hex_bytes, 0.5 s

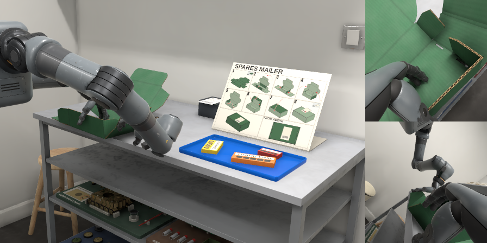R -180 462 1424, -34 71 62, -68 -64 36, 60, tips 17 11 125, 27 86 125, 6 91 124, -16 89 121. L -349 475 1597, -22 96 -19, -75 -29 -60, 89, tips 17 6 124, 28 -97 124, 6 -101 123, -17 -93 121. Base. Camera 1307, 1 28 96, 100 -2 0

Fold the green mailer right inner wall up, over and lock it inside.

56AB268846FD97F96065A7F372780980684D7FF8007ED8067F97DB7FF800800800800800800191800800800800800800800800800800800800800800800
